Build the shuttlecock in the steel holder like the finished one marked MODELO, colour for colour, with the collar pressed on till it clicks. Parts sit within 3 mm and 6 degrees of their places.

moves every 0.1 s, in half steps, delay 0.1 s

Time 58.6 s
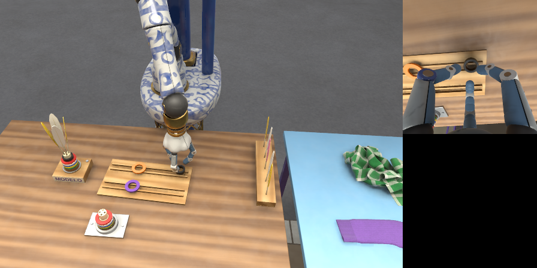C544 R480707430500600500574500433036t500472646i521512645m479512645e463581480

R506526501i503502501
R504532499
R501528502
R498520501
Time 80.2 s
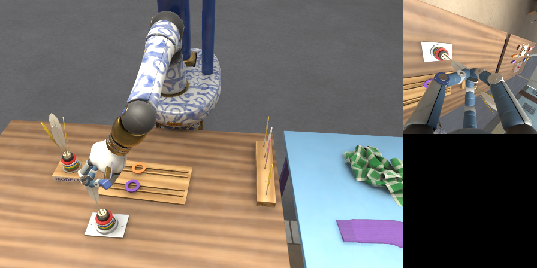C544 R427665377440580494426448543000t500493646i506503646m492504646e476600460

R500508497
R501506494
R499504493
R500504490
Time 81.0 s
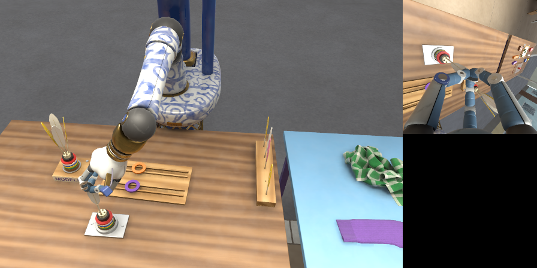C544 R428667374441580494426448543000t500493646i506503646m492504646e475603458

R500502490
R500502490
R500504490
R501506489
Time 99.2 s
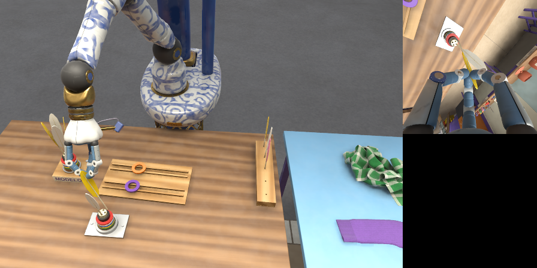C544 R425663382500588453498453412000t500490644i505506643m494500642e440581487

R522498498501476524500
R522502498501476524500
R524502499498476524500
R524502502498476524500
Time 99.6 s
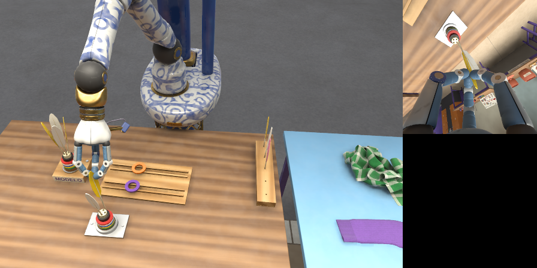C544 R430663381494588452522455414000t500490644i505506643m494500642e444580487

R522504503501476524500
R522508503502476522500
R518510504500480520500
R512508503499484516500
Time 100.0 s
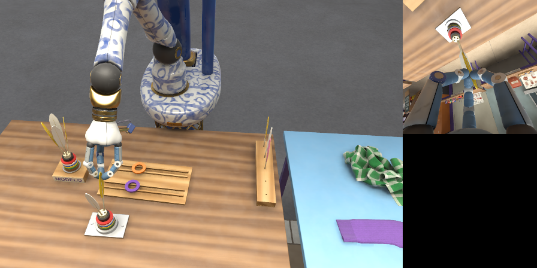C544 R435664381488586451544460420000t500490644i505506643m494500642e448579488

R506508501500490510500
R500508500
hold
hold
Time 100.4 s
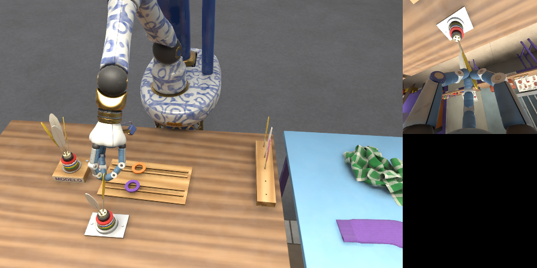C544 R435666382486585450551463422000t500490644i505506643m494500642e450578488

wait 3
R503502500
R503506500
R503506500
R503504500
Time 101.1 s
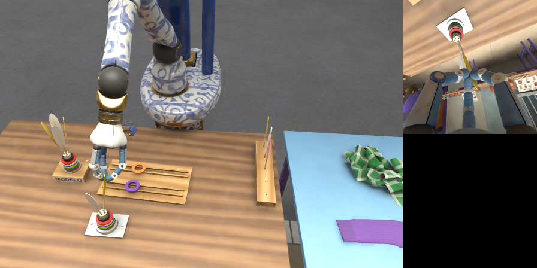C544 R436667382486585450551463422000t500490644i505506643m494500642e450578487

R503502500
hold
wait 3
R500502500
hold
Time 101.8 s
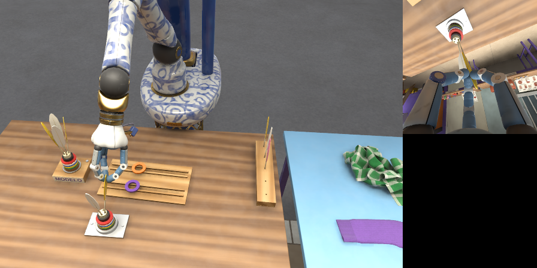C544 R436667382486585450551463422000t500490644i505506643m494500642e450579487

R500504500
hold
R500502500
R498502501
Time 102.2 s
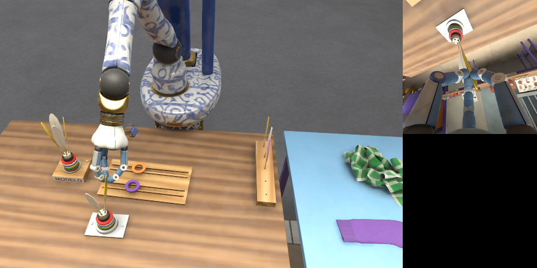C544 R436668382486585450551463422000t500490644i505506643m494500642e450579487

R498504501
hold
R500502500
R500502500
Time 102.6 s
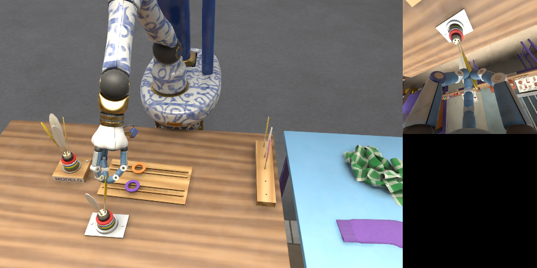C544 R436668382486585450551463422000t500490644i505506643m494500642e450579487

hold
R498502501
R498504501
R499504498
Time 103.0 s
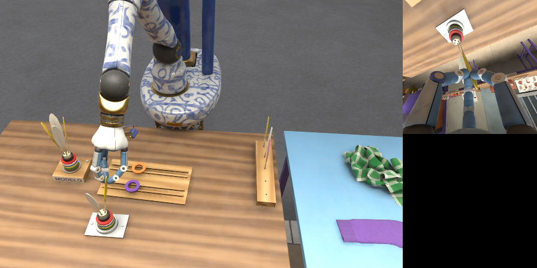C544 R436669382486585450551463422000t500490644i505506643m494500642e450579487

R500506497
R500506497
R499506498
R499506498
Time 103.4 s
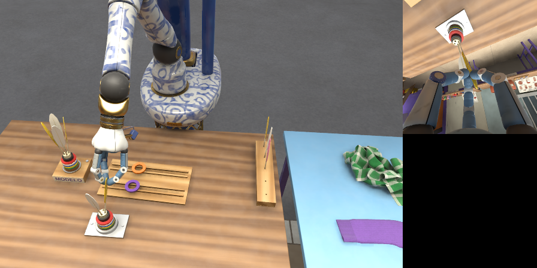C544 R436670382486585450551463422000t500490644i505506643m494500642e450579486

R500508497
R500506497
R500504500
R498504501
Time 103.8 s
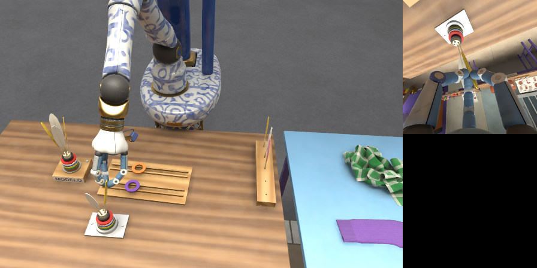C544 R436672381486585450551463422000t500490644i505506643m494500642e450580485

hold
R500504500
R500500500
hold
hold
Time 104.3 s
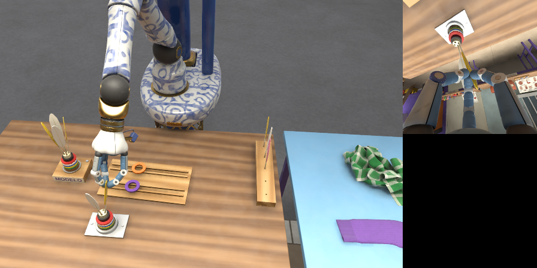C544 R436672381486585450551463422000t500490644i505506643m494500642e450580485

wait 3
Rm507499497
R498500497
R496500495
R495500496
hold
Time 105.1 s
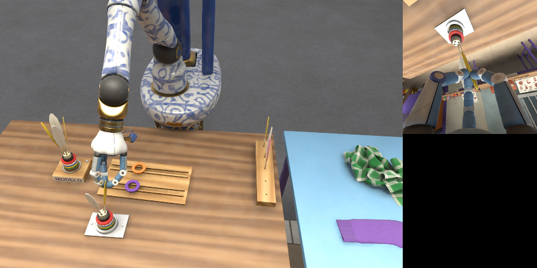C544 R435672381486585450551463422000t500490644i505506643m494500642e450580484

R497502500
R497504500
hold
R500500500
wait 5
Rt500502499i496497498m504499498
R497500500t500501500i499500500m501500500
Rt500499500i501500500m499500500
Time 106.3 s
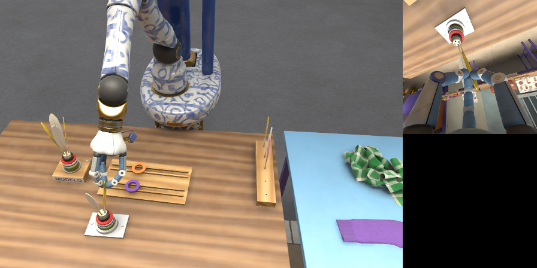C544 R435672381486585450551463422000t500490644i505505643m494500642e449580484

R500500500t500498500i502500500m499501500
Rt500498500i502500500m498501500
Rt500497500i502501500m498502500
Rt500495501i507503501m493506502
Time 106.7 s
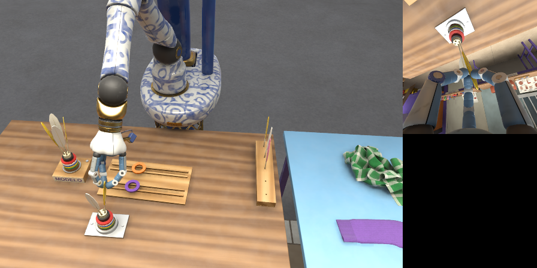C544 R435672381486585450551463422004t500488644i507506644m492501643e449580484

Rt500494502i508503502m492507503
Rt500495502i508503502m493507503
Rt500496501m495505502
R498496501i503501501
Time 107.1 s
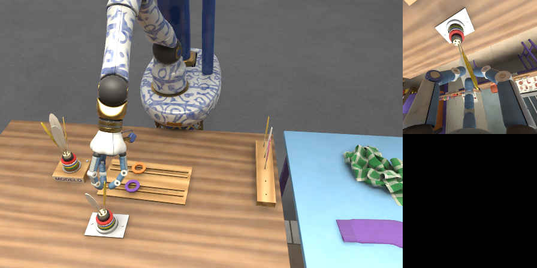C544 R435672381486585450551463422020t500481646i515509646m484508646e449580484

R497492500i502501501
R498482501
R504466502
R516450508i501500500
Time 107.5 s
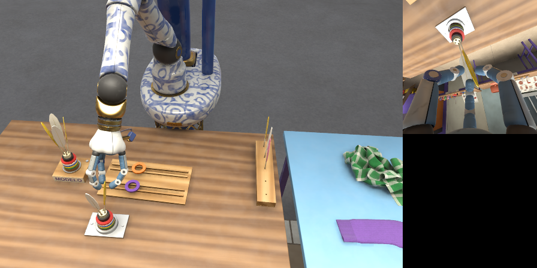C544 R435669381486585450551463422025t500480646i517510647m482510646e449579486

R532442518
R553448530500502497500
R574470546498508494500
R588490558497512492500
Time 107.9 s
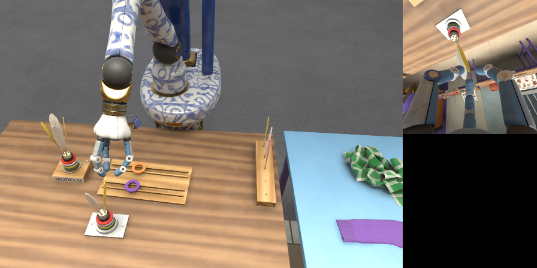C544 R441659384486585450551463422025t500480646i518510647m482510646e453576492

R595500560496516488500
R595502560496520485500
R593504562497524482500
R593502562497524482500
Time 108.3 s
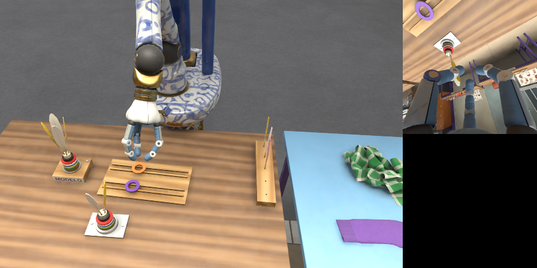C544 R460658396487585448538456419025t500480646i518510647m482510646e463570503

R592502560495526481500
R592502560495526481500
R593504562495526481500
R595504560495526481500
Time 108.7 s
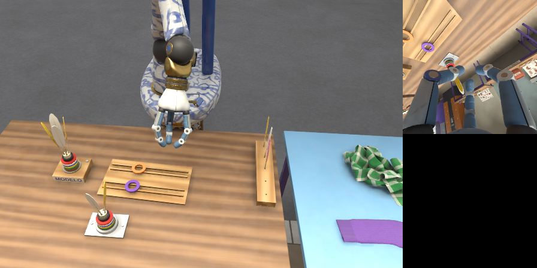C544 R480659409488584447517450415025t500480646i518510647m482510646e469568512

R595504560497524480500
R592504560497524480500
R592506560495526481500
R594508559495526481500
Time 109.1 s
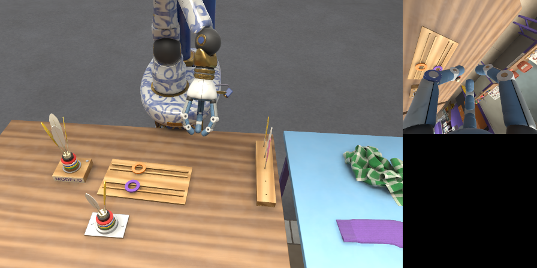C544 R499659422490584447495446416025t500480646i518510647m482510646e471567518

R594508559497524480500
R592506560497524480500
R592506560496526478500
R595508560496526478500
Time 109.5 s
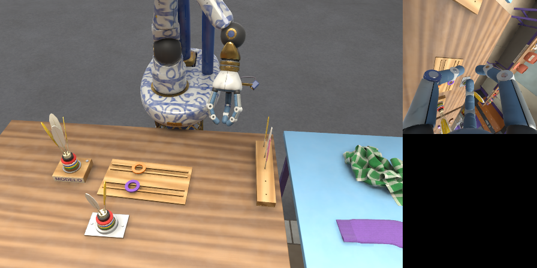C544 R521661436491583445470445422025t500480646i518510647m482510646e475568517

R595508560497524480500
R595508560497522482500
R592508560497520482500
R591514559497516487500
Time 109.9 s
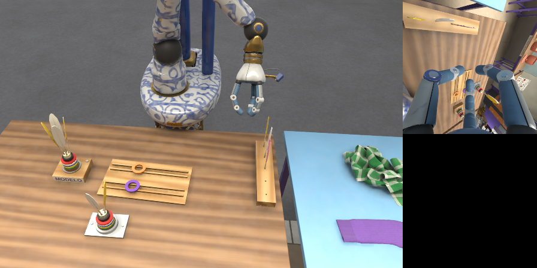C544 R541663448493583444450448430025t500480646i518510647m482510646e482570510

R584526553500512490500
R569538543499506493500
R541542527499502496500
R517536512
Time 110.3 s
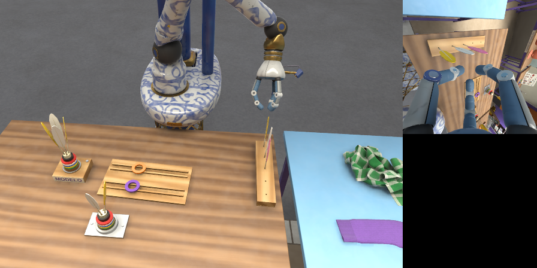C544 R556667458493582444442451435025t500480646i518510647m482510646e491574503

R505524504
R501512502
R498504501
hold
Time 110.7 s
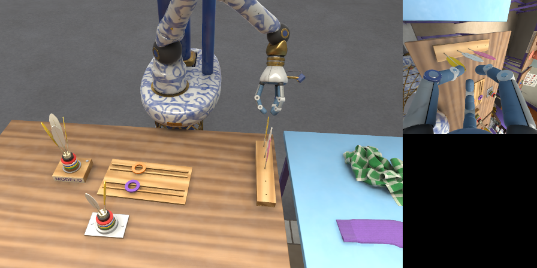C544 R559673459494582444442451435025t500480646i518510647m482510646e495576500

R499500498
hold
R500508500
R500526500500498500500
R500538500500496500500
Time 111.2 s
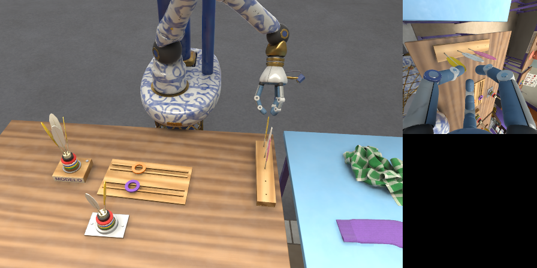C544 R559674459494582444442451435025t500480646i518510647m482510646e496577500

R500542500
R500536500e515514481
R500526500
R500514500
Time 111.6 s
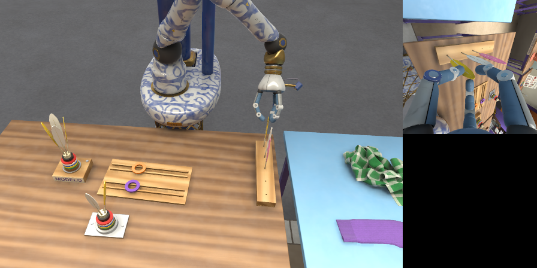C544 R559683459494582443443451434025t500480646i518510647m482510646e499579496

hold
hold
hold
Rt500504500i496498500m504498500
hold
